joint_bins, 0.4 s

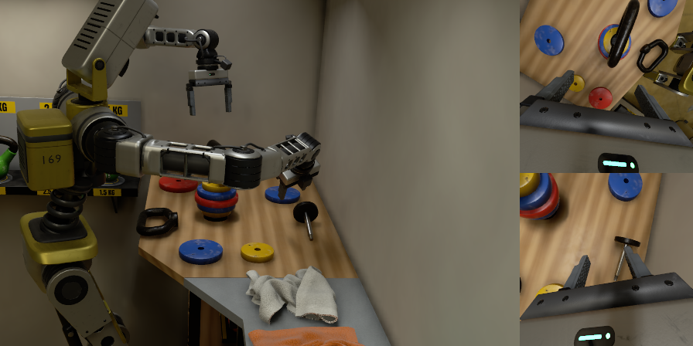R joints 89 42 -93 75 -65 59 -72, 574 -151 138, 19 55 -81, 96 5 26, 62. L joints 132 38 -113 94 -51 83 -36, 440 137 309, 2 -21 -98, -100 -7 0, 110. Torso joints 428. Base. Camera -321 -1623 813, 44 83 -34, 89 -45 6

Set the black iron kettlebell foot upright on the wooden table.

103 111 142 67 157 127 119 125 128 128 128 128 128 128 128 255 128 128 128 128
